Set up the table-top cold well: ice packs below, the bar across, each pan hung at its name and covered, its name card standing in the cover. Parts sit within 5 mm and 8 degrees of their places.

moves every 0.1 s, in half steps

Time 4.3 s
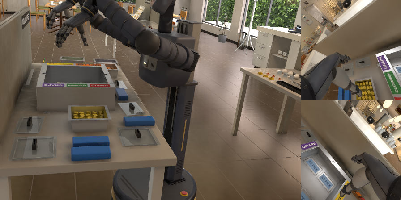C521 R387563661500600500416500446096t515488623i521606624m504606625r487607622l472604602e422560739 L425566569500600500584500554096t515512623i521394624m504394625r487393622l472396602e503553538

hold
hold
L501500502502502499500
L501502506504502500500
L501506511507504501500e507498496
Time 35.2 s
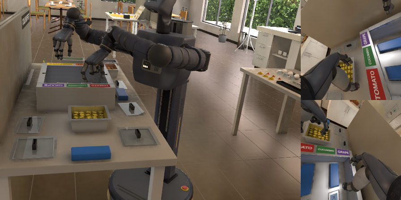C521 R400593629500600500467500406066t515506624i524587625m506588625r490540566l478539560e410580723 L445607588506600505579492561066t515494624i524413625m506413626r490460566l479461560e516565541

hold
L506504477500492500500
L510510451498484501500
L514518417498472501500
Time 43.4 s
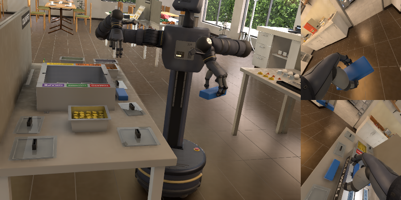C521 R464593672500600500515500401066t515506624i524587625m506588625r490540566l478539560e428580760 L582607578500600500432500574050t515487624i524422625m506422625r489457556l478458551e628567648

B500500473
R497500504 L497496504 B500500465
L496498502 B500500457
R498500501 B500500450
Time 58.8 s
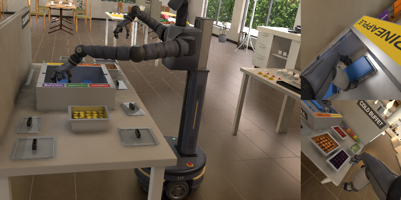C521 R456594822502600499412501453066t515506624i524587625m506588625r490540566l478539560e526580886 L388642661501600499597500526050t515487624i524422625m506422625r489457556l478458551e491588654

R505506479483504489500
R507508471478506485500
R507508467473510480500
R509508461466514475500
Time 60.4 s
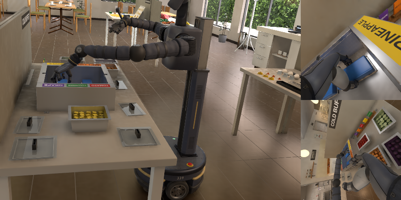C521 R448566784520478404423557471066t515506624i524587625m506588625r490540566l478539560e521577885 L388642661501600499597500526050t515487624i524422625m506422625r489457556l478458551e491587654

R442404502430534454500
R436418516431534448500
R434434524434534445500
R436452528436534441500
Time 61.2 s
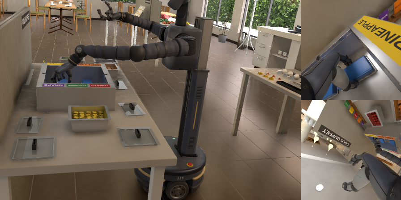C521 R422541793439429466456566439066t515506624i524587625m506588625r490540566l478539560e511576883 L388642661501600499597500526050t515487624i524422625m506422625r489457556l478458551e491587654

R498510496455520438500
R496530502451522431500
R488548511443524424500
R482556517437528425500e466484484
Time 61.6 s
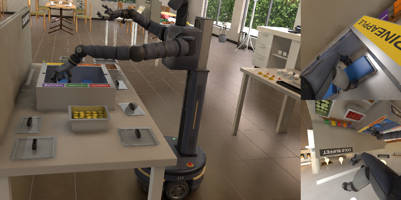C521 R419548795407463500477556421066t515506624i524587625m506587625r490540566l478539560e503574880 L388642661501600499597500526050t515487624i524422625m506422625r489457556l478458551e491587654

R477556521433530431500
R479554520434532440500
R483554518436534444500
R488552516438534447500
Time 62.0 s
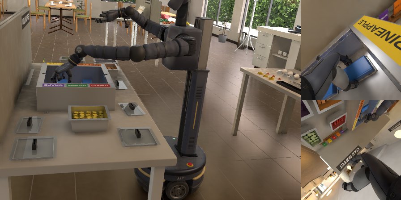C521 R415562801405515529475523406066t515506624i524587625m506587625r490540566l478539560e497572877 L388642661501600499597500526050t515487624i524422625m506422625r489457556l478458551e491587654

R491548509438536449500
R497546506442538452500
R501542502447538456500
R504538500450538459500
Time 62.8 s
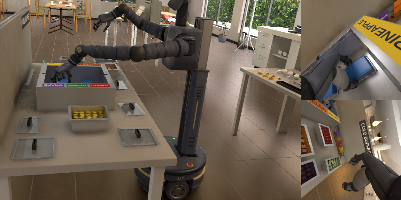C521 R417582801458587527427485433066t515506624i524587625m506587625r490540566l478539560e489572871 L388642661501600499597500526050t515487624i524422625m506422625r489457556l478458551e491587654

R511522494468534470500e485506490
R510516493471532472500e485504490
R508514493476530477500e484506488
R508514493480528479500e488504491
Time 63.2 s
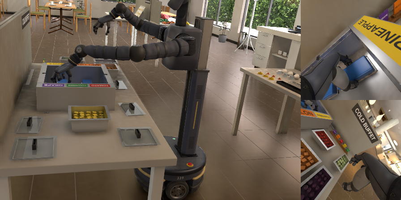C521 R420586800482597514411489456066t515506624i524587625m506587625r490540566l478539560e486574869 L388642661501600499597500526050t515487624i524422625m506422625r489457556l478458551e491587654

R506512494482524480500e492500493
R506508494484520483500e492502493
R504506495488518486500
R504506495492516489500
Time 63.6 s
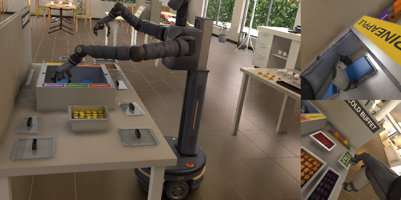C521 R422589798496600503404497472066t515506624i524587625m506587625r490540566l478539560e484574868 L388642661501600499597500526050t515487624i524422625m506422625r489457556l478458551e491587654

R504506498493512492500
R504502498495506496500
hold
R500500500500502500500
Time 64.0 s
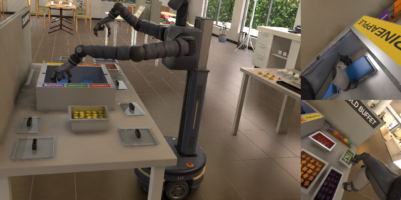C521 R423589797500600500403500477066t515506624i524587625m506587625r490540566l478539560e483574867 L388642661501600499597500526050t515487624i524422625m506422625r489457556l478458551e491587654

hold
R500500500
hold
L500502500t501488499i499506499m500506499
L500500500t500497500i500501500m500501500
Lt500501500i500499500m500499500
Lt500502500i500498500m500498500
L499498498t500503500i500497500m500497500
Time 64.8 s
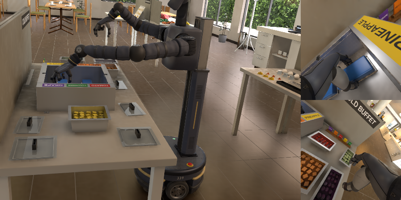C521 R423590798500600500402500478066t515506624i524587625m506587625r490540566l478539560e483574867 L388642661501600499597499526055t515489624i524420625m507420625r489457556l478458551e491587654

Lt500505500i500494500m500494500r500500501l500500501
L500490500t500505500i500493500m500493500r500500503l501502503
L501472502t500503500r500501503l501503504
L502446499r500502507l500501504
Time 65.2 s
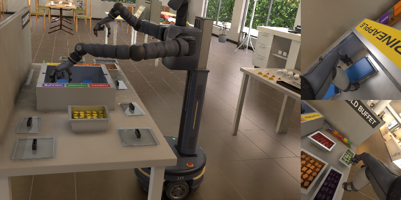C521 R423590797500600500402500478066t515506624i524587625m506587625r490540566l478539560e483574867 L388638661501600499597499526066t515494624i524413625m507413625r490458559l478460555e491586654

L504420498l500500503
L517408498500502500500r500500504l500500503
Re500502500 L554416491500506500500r500500502e543458436
L591432483502508499500r500500502l501500502e571464407
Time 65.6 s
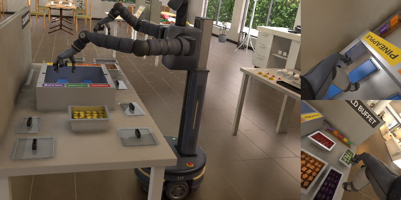C521 R423590798500600500402500478066t515506624i524587625m506587625r490540566l478539560e483574867 L396621660500600498597500523067t515494624i524413625m507413625r490459565l478460558e495578646

L617448478502508499500e589478400
L629456478502510499500l501500501e604482406
L632462479502510499500
L630470480501510497500
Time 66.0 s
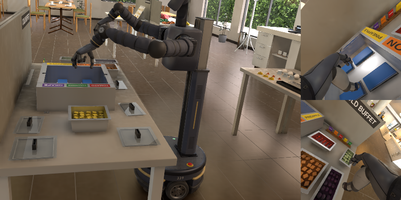C521 R423590798500600500402500478066t515506624i524587625m506587625r490540566l478539560e483575867 L423611655500600499599500517067t515494624i524413625m507413625r490460566l479460559e516574626

L616474483501510497500
L598480484501508497500
L569486488501506497500
L544492492
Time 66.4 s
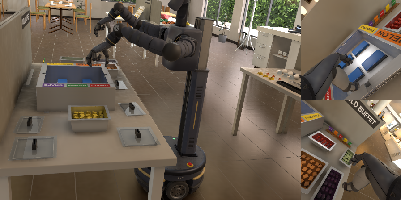C521 R423589797500600500402500478066t515506624i524587625m506587625r490540566l478539560e483575867 L441607652500600499599500512067t515494624i524413625m507413625r490460566l479460559e534574617

L520496498
L507498501500502500500
L500500500
hold
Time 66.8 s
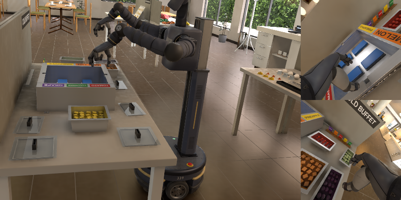C521 R423590798500600500402500478066t515506624i524587625m506587625r490540566l478539560e483575867 L443607652500600499599500511067t515494624i524413625m507413625r490460566l479460559e536574616

B501500500
B507500500
B518500501
B531500502
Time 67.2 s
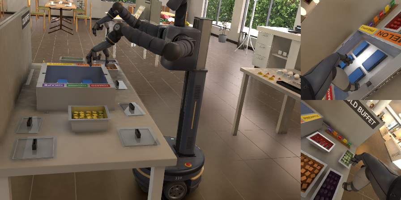C521 R419589797499600500402499478066t515506624i524587625m506587625r490540566l478539560e480575866 L439606651500600499599500511067t515494624i524413625m507413625r490460566l479460559e533574615

B543500503
B553500504
B559500505
B563500505
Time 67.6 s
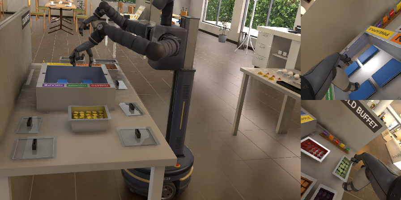C521 R395590789500600500403500477066t515506624i524587625m506587625r490540566l478539560e458575860 L416607644500600499599500512067t515494624i524413625m507413625r490460566l479460559e513574610

B563500505
B561500505
B556500504
B548500503
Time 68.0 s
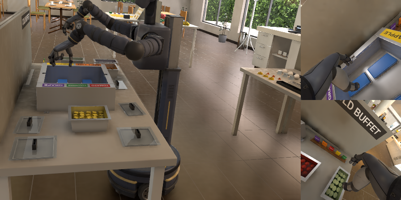C521 R369590782500600500403500476066t515506624i524587625m506587625r490540566l478539560e431575853 L392607636501600499599499513067t515494624i524413625m507413625r490460566l479460559e489574604

B538500503
B526500503
B513500501
hold
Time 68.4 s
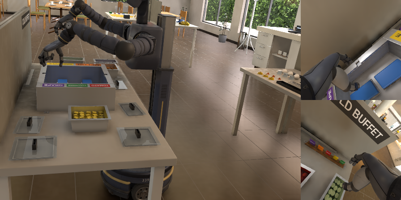C521 R360590778500600500403500475066t515506624i524587625m506587625r490540566l478539560e418575849 L384607633501600499599499514067t515494624i524413625m507413625r490460566l479460559e479574601

hold
hold
hold
hold
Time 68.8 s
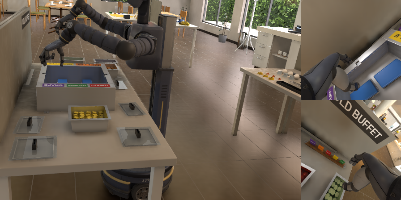C521 R361590779500600500403500475066t515506624i524587625m506587625r490540566l478539560e419575850 L384607634500600499599500514067t515494624i524413625m507413625r490460566l479460559e479574601

R500500500
hold
hold
hold
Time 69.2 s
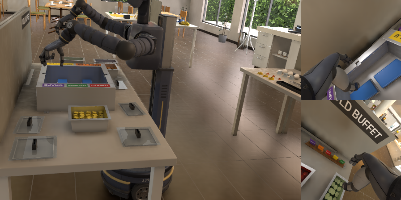C521 R361589779500600500403500475066t515506624i524587625m506587625r490540566l478539560e419575850 L384607634500600499599500514067t515494624i524413625m507413625r490460566l479460559e479574601

hold
Lt508495501i500495499m500498500
Lt534477498i501477495m500486501r500502509l500500502
Lt552453484i502462487m499468498r498488539l499498522
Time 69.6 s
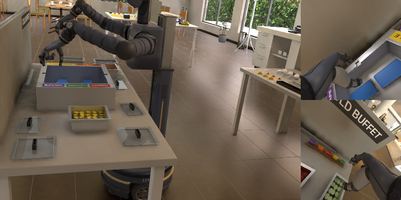C521 R361589779500600500403500475066t515506624i524587625m506587625r490540566l478539560e419575850 L384607634500600499599500514066t538481625i525397623m507403626r490461572l479461561e479574601

Lt545433466i502456477m498449486r494442553l491473543
Lt511427455i501472482m498456481r493399522l482429531
Lt488447465i500487489m499473484l483425505
Lt487476483i500494494m499489491r499457481l487451486
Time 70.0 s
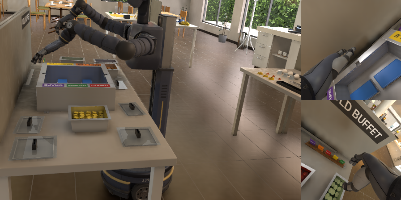C521 R361589779500600500403500475066t515506624i524587625m506587625r490540566l478539560e419575850 L384607634500600499599500514030t564402577i526362602m505352608r483365607l461390596e479574601

Lt490493498i501498498m500500499l497487492
Lt495504507i502507507m500535518r501514509l499501500
Lt489511514i502519515m500589508r504565515l504529513
Lt481517515i502523516m501601464r507597482l514568499
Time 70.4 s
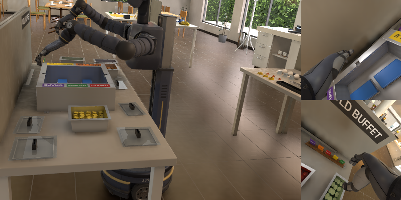C521 R361589779500600500403500475066t515506624i524587625m506587625r490540566l478539560e419575850 L384607634500600499599500514000t556408588i528373612m504419623r485406621l463403601e479574601

Lt476516511i502516510m501565442r506579449l517571470
Lt479509504i501508504m501520456r504535447l509545452
Lt487506500l506512467
Li500502501m500500493r500500492
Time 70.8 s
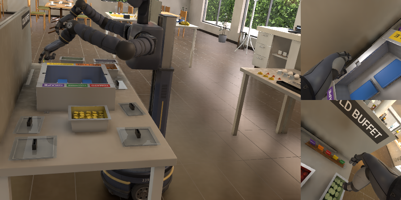C521 R361589779500600500403500475066t515506624i524587625m506587625r490540566l478539560e419575850 L384607634500600499599500514000t533409597i529385619m506461569r490464564l477464559e479574601

Li499505503r500499494l501499495
Rt508504501i500505499m500502500 Lt500508500l501499496
Rt536524497i501523495m500512500r500498508l501500503 Lt499505500r500499496
Rt553549483i502538487m500538496r498516541l499503521
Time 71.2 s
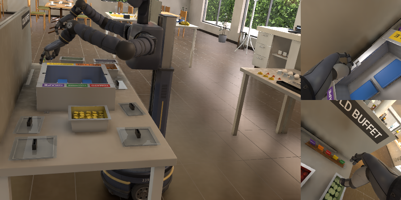C521 R361589779500600500403500475065t539519625i524603623m506596626r490538572l479539562e419575850 L384607634500600499599500514000t533421594i529390621m505460564r490463559l478463554e479574601

Rt545568465i503544476m499549488r493563553l491530543 Lt500502500
Rt508573454i502528482m498548478r493596526l481572529
Rt487551466i501513489m498528480r495582494l483576504
Rt489523483i500508492m499511491l488548485
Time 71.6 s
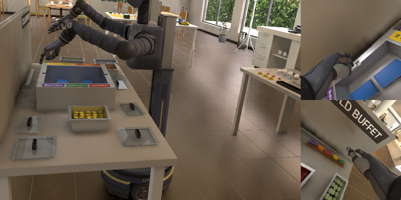C521 R361589779500600500403500475031t563598577i527638602m504650605r483633608l461612595e419575850 L384607634500600499599500514000t533422595i528390621m505460564r490463558l478463554e479574601

Rt492506497i500503497m500498502l498513492
Rt497495508i501494506m500469520r501486508l500499500
Rt489488514i502479517m501414513r504435514l505469514
Rt481483516i502474519m501397470r507404481l514430500
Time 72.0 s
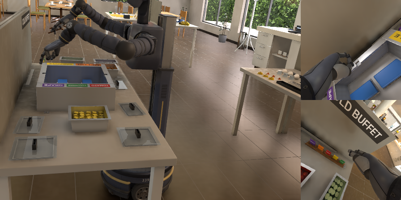C521 R361589779500600500403500475000t554592588i528628611m505587626r485593620l464597602e419575850 L384607634500600499599500514000t533422595i528390621m505460564r490463558l478463554e479574601

Rt476484510i502482512m501430442r506423447l517427468
Rt482491505i501491505m500475452r503467443l507456453
Rt491497499i500493503l505489465
Rt499497501m500500493l503500489
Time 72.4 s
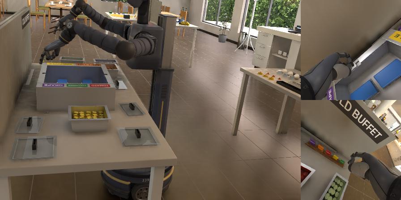C521 R361589779500600500403500475000t532581594i529612621m505539569r490537560l477537558e419575850 L384607634500600499599500514000t533422595i528390621m505460564r490463558l478463554e479574601

Rt501497501m500501495l502501495
R486508491499500494500t501497501l501501498 L488500511503498496500
R466518480497500486500m500500498 L470500525508496489500
R433536461496500475500t499500499l500500499 L441504546515494481500
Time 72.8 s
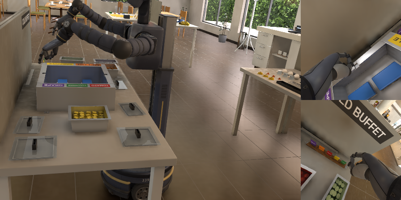C521 R356592776507600499403506475000t533578595i529610621m505540564r490537559l478537555e416575847 L381607637506600503599494515000t533422595i528390621m505460564r490463558l478463554e474574602

R405554447494498464500 L413508565522492472500
R398564441493498461500 L404514575524490469500
R404564445492500464500 L409518572524490469500
R416564450495500469500 L421522563522492474500
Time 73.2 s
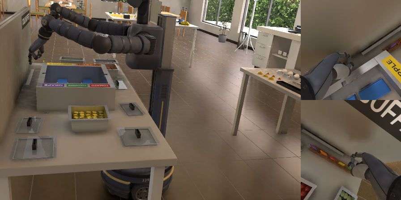C521 R336605764535594494409532473000t532578594i529610621m505540564r490537559l478537554e401578826 L362610653527594521593469519000t533422595i528390621m505460564r490463558l478463554e449573617

R431568456496500475500 L434532554518492479500
R447568465496500480500 L449544541514492483500e439510569
R469558480 L472544520507496492500
R490538494 L491532505
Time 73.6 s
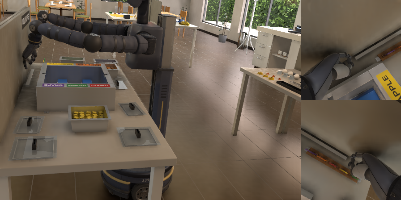C521 R327618758546588492414543472000t532578594i529610621m505540564r490537559l478537554e394580808 L353618661536588530588457519000t533422595i528390621m505460564r490463558l478463554e435575632

R501516502 L502514499
hold
hold
hold
